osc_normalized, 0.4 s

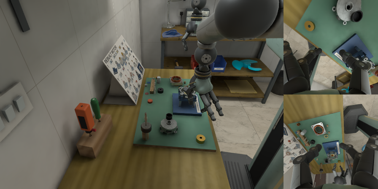R 419 -233 1080, 1 18 -98, -100 5 0, 48, tips 0 -34 145, 23 100 132, 0 32 146, -23 100 132. L 395 136 965, -1 0 -100, 71 -71 -1, 48, tips 0 33 145, 23 -103 129, 0 -32 147, -23 -102 129. Base. Camera 489 770 1459, 19 -79 -58, -98 -20 -4

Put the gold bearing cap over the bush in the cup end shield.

[-0.001, 0.006, 0.001, 0.000, 0.000, 0.000, 0.23, 0.000, 0.000, 0.000, 0.000, 0.000, 0.000, 0.000, 0.000, 0.000, 0.000, 0.000, 0.000, -0.123, 0.473, -0.230, -0.011, -0.014, 0.001, 0.23, 0.000, 0.000, 0.000, 0.000, 0.000, 0.000, 0.000, 0.000, 0.000, 0.000, 0.000, 0.000, 0.000, 0.000, 0.000]
